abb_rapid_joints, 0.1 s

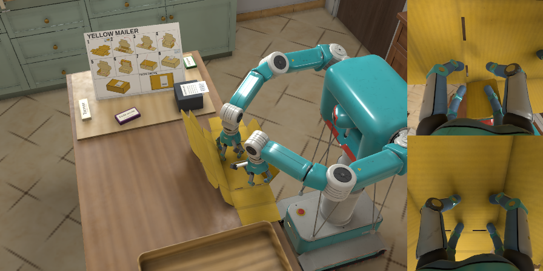R joints 111 18 -109 44 -52 78 -90, 591 -55 15, 0 -1 -100, 65 -76 1, 70, tips 0 -42 123, 41 0 123, 0 42 123, -41 0 123. L joints 93 35 -68 69 -81 96 4, 538 112 39, -11 -8 -99, 66 -75 -2, 55, tips 0 34 123, 34 0 123, 0 -34 123, -34 0 124. Torso joints 324. Base. Camera 986 1001 1329, -18 -66 -73, -96 28 -2
T_ROB_R: MoveAbsJ [111.1,17.8,-109.4,44.1,-52.2,78.0,-90.2], vmax, fine, tool0;
T_ROB_R: g_MoveTo 69.9;
T_ROB_R: Set_thumb [0.0,-41.6,123.4];
T_ROB_R: Set_index [40.9,0.0,123.1];
T_ROB_R: Set_middle [0.0,41.6,123.3];
T_ROB_R: Set_ring [-41.3,0.0,123.3];
T_ROB_L: MoveAbsJ [92.9,35.4,-68.1,68.7,-80.6,96.4,4.3], vmax, fine, tool0;
T_ROB_L: g_MoveTo 55.3;
T_ROB_L: Set_thumb [0.0,34.2,122.7];
T_ROB_L: Set_index [34.4,0.0,123.2];
T_ROB_L: Set_middle [0.0,-34.4,123.3];
T_ROB_L: Set_ring [-34.0,0.0,123.6];
Set_torso [324.0];
Set_base [0.0,0.0,0.0];

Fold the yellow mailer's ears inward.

T_ROB_R: MoveAbsJ [110.0,17.0,-109.7,43.2,-52.4,77.7,-90.6], vmax, fine, tool0;
T_ROB_R: g_MoveTo 69.7;
T_ROB_R: Set_thumb [0.0,-41.6,123.6];
T_ROB_R: Set_index [52.0,0.0,124.1];
T_ROB_R: Set_middle [0.0,41.3,123.3];
T_ROB_R: Set_ring [-43.2,0.0,124.3];
T_ROB_L: MoveAbsJ [90.7,43.3,-65.6,81.0,-84.4,88.3,7.7], vmax, fine, tool0;
T_ROB_L: g_MoveTo 55.1;
T_ROB_L: Set_thumb [0.0,34.3,122.6];
T_ROB_L: Set_index [34.5,0.0,123.2];
T_ROB_L: Set_middle [0.0,-33.7,123.2];
T_ROB_L: Set_ring [-34.7,0.0,123.8];
